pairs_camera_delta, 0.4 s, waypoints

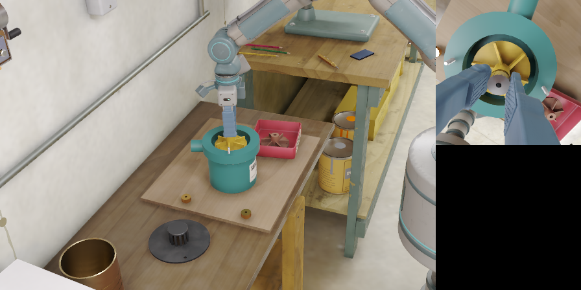R 35 -46 1580, 7 83 55, 6 -56 83, 23. Base. Camera 1017, -6 -83 -55

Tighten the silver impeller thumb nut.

position x=-3 y=-1 z=+2 rotation rx=-0.6 ry=-6.1 rz=-4.2 grip=+15 | base forward=+0 left=+0 turn_left=+0.0
